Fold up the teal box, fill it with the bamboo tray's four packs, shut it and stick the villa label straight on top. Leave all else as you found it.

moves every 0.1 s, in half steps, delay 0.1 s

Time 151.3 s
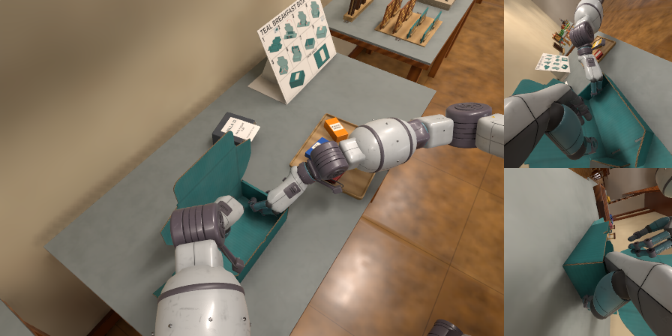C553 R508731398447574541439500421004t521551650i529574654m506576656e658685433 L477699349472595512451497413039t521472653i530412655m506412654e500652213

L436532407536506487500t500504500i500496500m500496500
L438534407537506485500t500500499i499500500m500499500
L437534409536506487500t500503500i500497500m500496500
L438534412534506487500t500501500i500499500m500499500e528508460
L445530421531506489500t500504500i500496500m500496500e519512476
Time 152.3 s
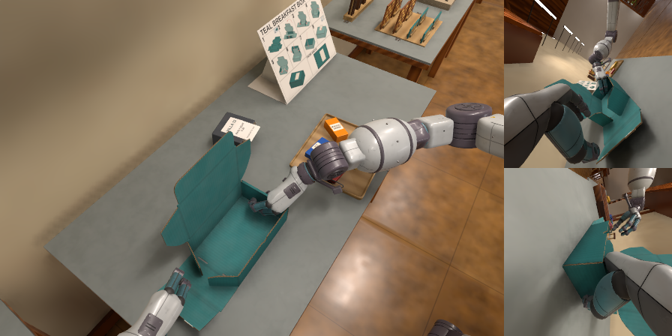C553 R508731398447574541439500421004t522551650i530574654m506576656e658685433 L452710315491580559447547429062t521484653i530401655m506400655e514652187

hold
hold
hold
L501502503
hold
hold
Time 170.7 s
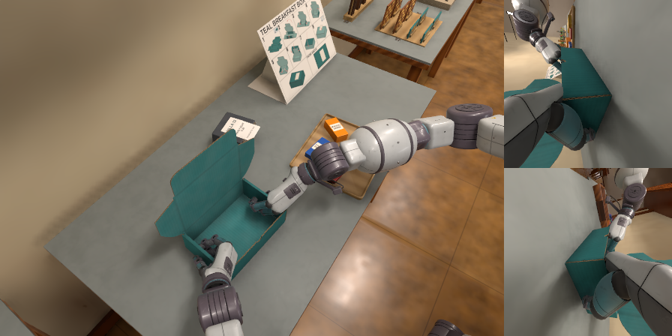C553 R508731398446574541439499421003t522550650i529573654m506573653e657685433 L465730350433559544445499417003t523453652i530430653m507428654e519682200

L497540501518502523500
L497540501518504523500
hold
R499520502 L498542499
L498542499515504522500
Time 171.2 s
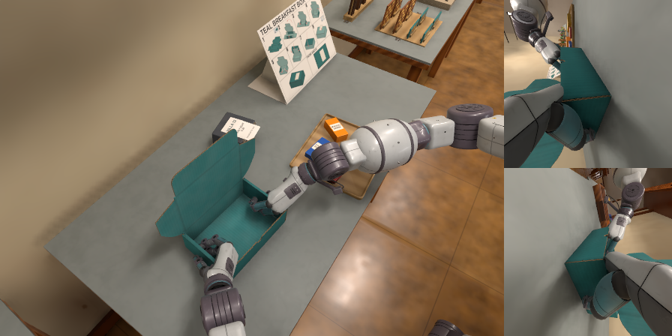C553 R508731398446574541439499421003t521550650i529573654m506573653e658685433 L465730350431557545445500416004t523454653i530431653m507428654e520683199

hold
hold
hold
L496536500509504510500
L496528500500504500500
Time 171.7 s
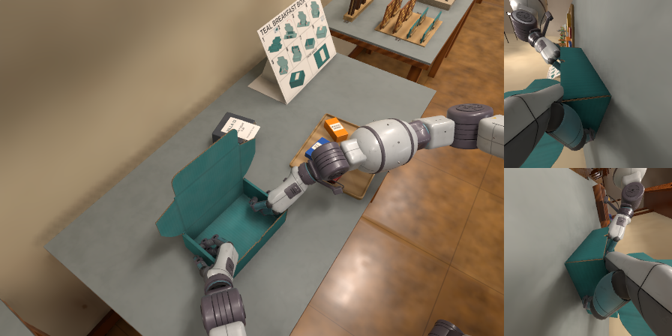C553 R508731398446574541439499421003t522550650i529573654m506573653e658685433 L465730350431557545445499416004t523454653i530431653m507428654e520683199

L495518502497504492500
L495508502497502488500t504471488m500509497
L495502502491502481500
R498514504t503519492i500484494m501493497 L494498504487502479500
Rt502515495i500487496m501494498 L497498503489500484500
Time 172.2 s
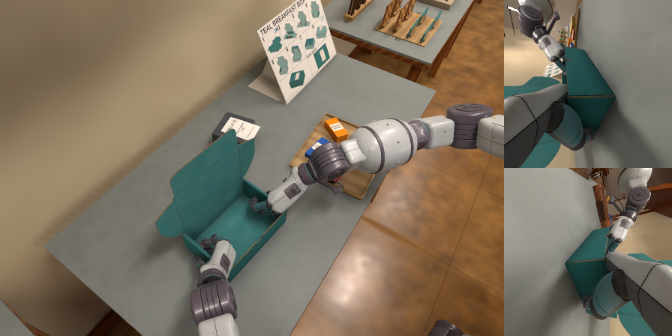C553 R508731398447574541439499421003t522550650i529573654m506573653e658685433 L465730350440569540444500417003t522453652i530430653m506428654e515679202

R499512502t501510497i500491497m500496499
R499510502t500504499i500497499m500498499 L500502500499500497500
R499508502t500501500i500499500m500500499
R499506502t500500499i500500499
R499502502i500499500
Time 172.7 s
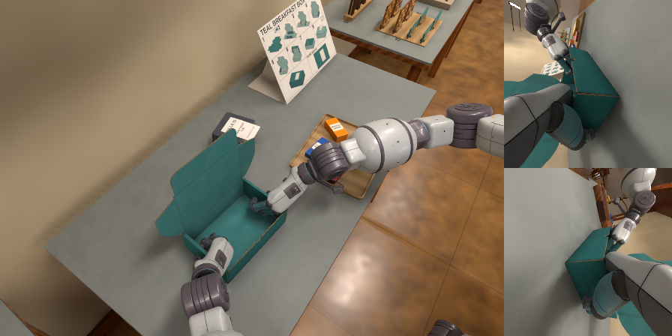C553 R508731398447574541439500421005t522548651i529574654m506574654e658685433 L465730350444574538443500418003t522453652i530430653m506428654e514678204

R499490502i500500499m499500500
R499474502t500499500i500502500m500502500
R499444502t500497500i500504500m500504500
R499418497t500496500m500504500
R491402485501502494500t500498500m500502500
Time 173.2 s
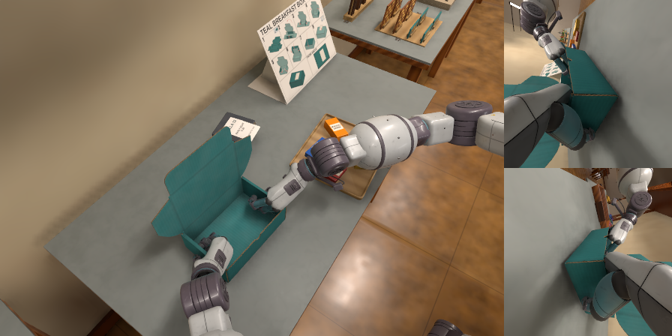C553 R508726398447574541439500421010t522546650i529577654m506577653e657682434 L465730350444574538443500418003t522453652i530430653m506428654e514678204

R481408468498506484500t500492503i501501501m500501501
R468426449498512475500t500495502i500501500 L506504496499496497500
R460448432499516467500t500502500i500497499m500499500e380452476 L514506493499492497500
R456460426498516464500t500499501i500498500m500498500e367448464 L520504489498490499500
R454460425499516462500t500504500i500497500 L522502490500492500500
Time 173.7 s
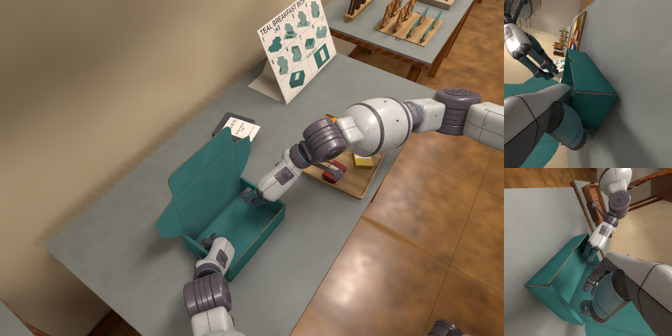C553 R504706389462582543434509425018t522540652i530579654m506579654e640672434 L466730349444574536446500416003t522453652i530430653m506428654e514678203

R451468426501514463500t500497501i500502501 L522502490501492498500
R445472426507512464500t500501500i500499500m500497500 L518502493501492498500t502472488i499517493m500509496
R438484427511508464500i501500500m500499500 L511502494
R433494429515504465500t501508498i500495499m500498499 L503502497498498499500
R428508434520498469500t500499500i500500501m500499500
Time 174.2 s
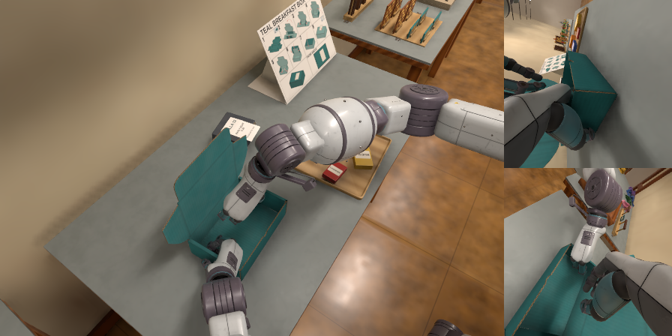C553 R492698371494587548433532434015t522541653i530577654m506576654e606658418 L471730347441574533451500413003t522453652i529430653m506428654e516678200

R426516439524494471500t499501501i500497501m500496501e388430386
R426526444525492472500t499500501i500496500e393418375
R427528453524492475500t500503501i500493500m500495500e407432368
R446542470515494485500t500504500i500494500m500494500e439478395
R467550490508496492500t500504500i500494500m500494500
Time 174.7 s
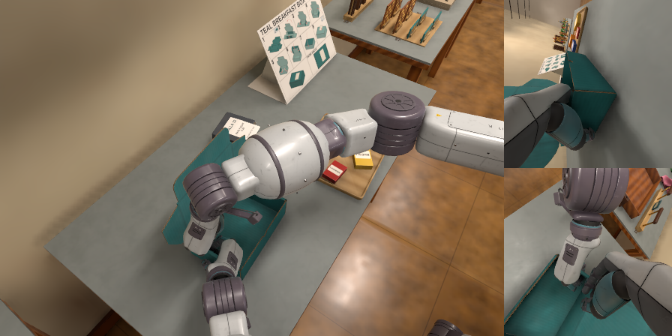C553 R474701357515575564448561441007t521544653i530571655m506571655e577641388 L471730347441574532451499413003t522453652i529430653m506429653e516678200

R487538505t500505500i500495500m500495500
Rt500504500
Rt500503499i500496499m500497499
Rt501513496i499490496m500495498
Rt502523491i499484493m501493496
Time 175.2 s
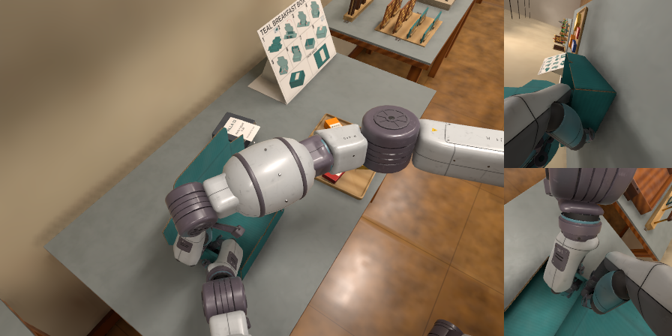C553 R470708356516572567451565442000t521549653i530565655m506564655e573642379 L471730347441574532451499413003t522453652i529429653m506429653e516678200

R497506501500496500500t502517494i499489495m501496498 L500502500t501473488
R490516502500488500500t501505498i500495498m500500499 L500504500
R486522503500484500500t501499500i500499500m500502501 L500506500
R488516502499488502500t500500499
Ri500498499
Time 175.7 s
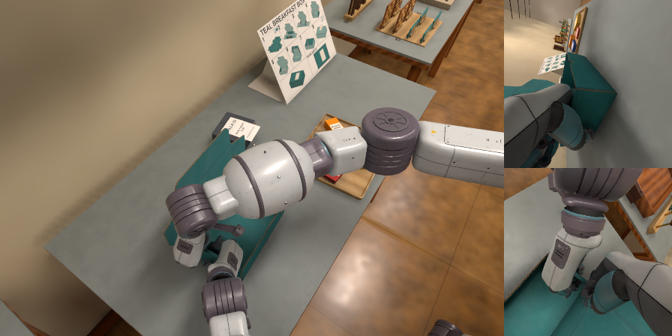C553 R468710356512572568455565439000t521551653i530565655m506562653e573644378 L471730347441574532451500413003t522453652i529429653m506429653e516678200

hold
hold
hold
R498504499
R498510499
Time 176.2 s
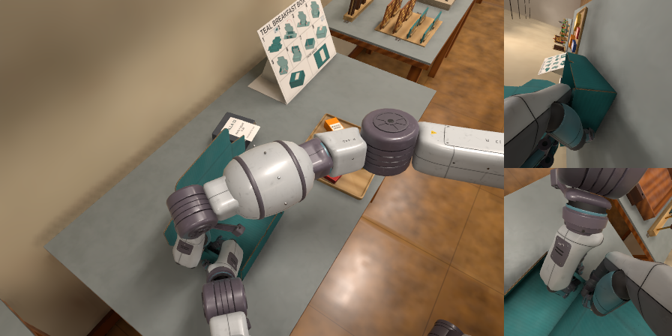C553 R468711357510573568456564438000t521550652i530565655m506563654e573644379 L471730347441574532451500413003t522453652i529429653m506429653e516678200

R500516500
R500516500
R499516502
R499520502t501502500
R499524502501500498500
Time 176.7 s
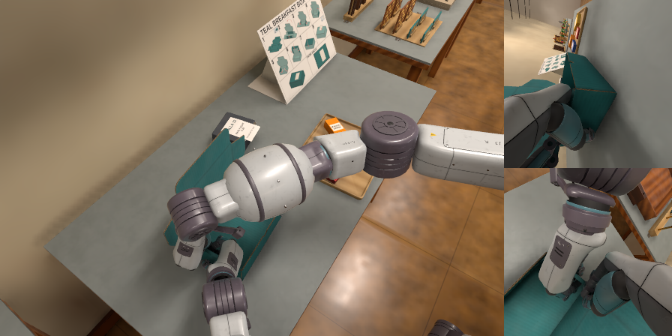C553 R467713356509573568455564437000t520549652i530562654m506561653e573646378 L471730347441574532451500413003t522453652i529429653m506429653e516678200

R500528504 Lt500473488i500518492m501508496
R500530504t501504499
R502534505i500504501
R502534505i501505502
R501536507t501505498i501507502
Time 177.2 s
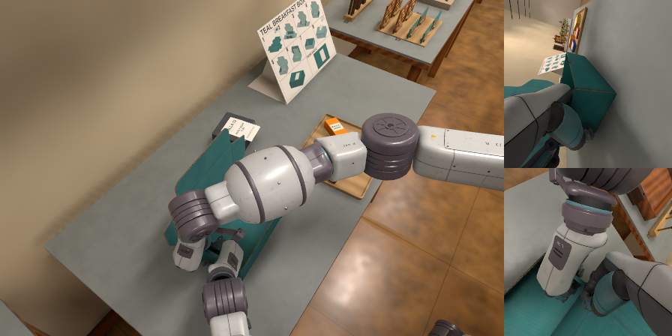C553 R467714356508573568455563437000t520545654i530557652m506556650e573647378 L471730347441574532451499413003t521452652i528429653m506428653e516678200

R501536507
R503538508t501506498
Rt501506498
Ri502511504m499510505
Rm499510505
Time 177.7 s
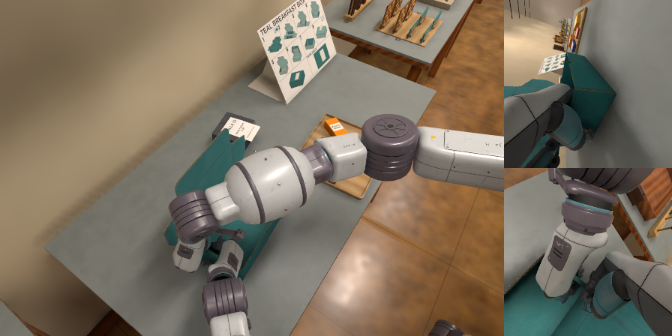C553 R467715355508573567455563437000t519543653i530555650m507554649e573647378 L471731347441574532452499413003t520452652i528429653m507428653e517678200

Rt500506498
hold
R505528509i502512504 Lt501478491i501516493m500507497
R508506508 Lt500483494i501513495m500505498
R512480507t500505499i502512504 Lt499487496i501510497m500504499
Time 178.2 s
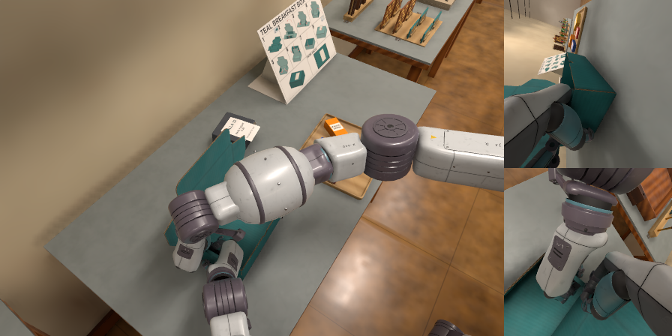C553 R467715356508573567455563437000t519543653i530555650m506554649e573647378 L471731347441574532452500413003t520452652i528429653m506428653e516678200

R517456507501502498500m499508504 Lt499490496i501508497m500503499
R522438510497506503500t500502500 Lt499492498i501507498m500502500
R535440520487512510500t501500500i500503501m500503500e535480574 Lt498493498i501506498
R545454533478518515500t501496501i499505501m500506501e555490600 Lt498494498m500502500
R549466543472520519500t501492501i499509501m500510501e568486615 L499502502i500505498
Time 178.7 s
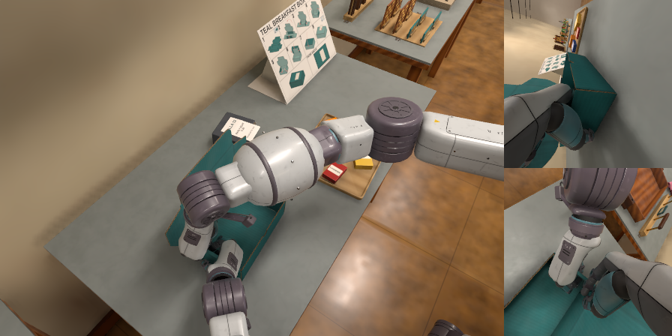C553 R473703358509577563449558436000t520548652i532568655m505565654e577643387 L471730347441574532451500413005t520454653i530429654m506427654e516678200

R551476544472522519500t501496501i499505500m500506500e575494609 L499500502t499496499i500503499m500501500
R552480542472522519500t500495501i499505500m500506500e579508600 L498498499t500499500i500501500m500500499
R552482540472524519500t500498500i500502500m500503500e583524591 L498496499t501500500i500499500m500499500
R553482545473526517500t500496500i500504500m500505500 L500496500t500501500i500499500m500499500
R554486552476526516500t501499500i500501500m500502500 L502494501t500499500
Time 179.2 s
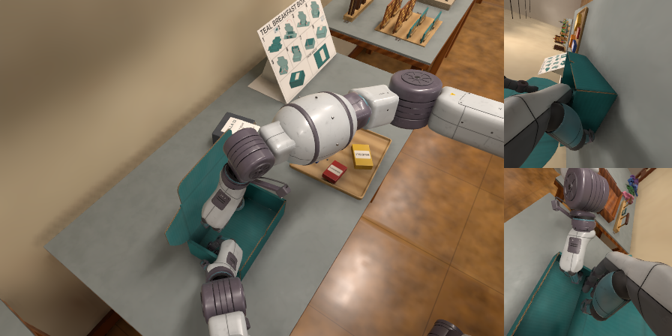C553 R484698366505589544431535437015t520540653i530576655m505575655e596644414 L471730347442574532451500413007t520455653i530428654m506427654e516678200

R555490554478528516500t501496500i500504500m500504500 L500494500t500499500
R556496557481532514500t501499500i499501500m500502500 L500488500t500501500i500498500m500498500
R556500561484534511500t500496500i499504500m500505500e587520555 L500472500t500507499i500494500m500494500
R555506563488536508500t500499500i500501500m500502500 L501448498t500504499i500498500m500498500
R556510566491538507500t500495500i500504500m500504500 L499422497t500505500i500496500m500497500
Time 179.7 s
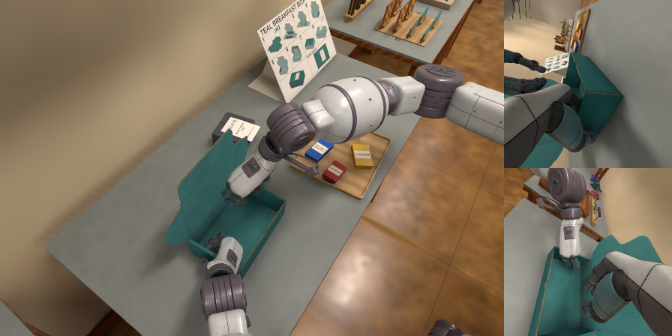C553 R498695379501596527413514453023t521537653i530580655m505580655e619651430 L471727347442574532451500413013t520458653i530424654m506424654e516677200

R556514568491538505500t500498500i500501500m500501500 L496408494498498495500t501503501i499497501m500498500
R555510570494538504500t500495500i500504500m500504500 L482410481496494485500t501506501i499493501m500494500
R555512570494538504500t500499500i500502500m500501500e572512529 L470426468491488474500t501503500i500497500m500497500
R554512567494538504500t500496500i500505500m500504500e574512526 L462450457489486469500t500505500i500495500m500496500
R554512567491538505500t500499500i500501500m500501500e573512523 L460466452487486466500t500502500i500499500m500499500
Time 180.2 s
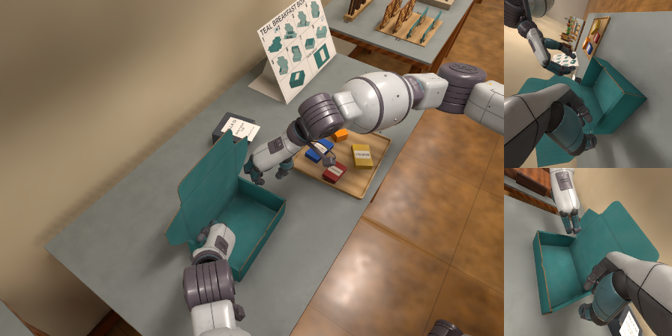C553 R514698398503598519401506487032t521532653i530584655m505584655e638656439 L467705342449582526456502410027t521465653i530418655m506418654e512667198

R556512568491538505500t500496500i500504500m500504500e572512520 L460476452487484464500t500504500i500496500m500496500
R556512568494540504500t500498500i500501500m500501500e571512518 L462476453487484464500t500502500i500498500m500498500
R556512568494538504500t500495500i500504500m500504500e569514512 L459476454487484466500t500505500i500495500m500495500
R556512568494538504500t501498500i500501500m501501500e567510512 L458476451487484466500t500502500i500498500m500499500
R556514568492538503500t501496500i500504500m501504500e568508510 L460478452487484466500t500505500i500496500m500496500
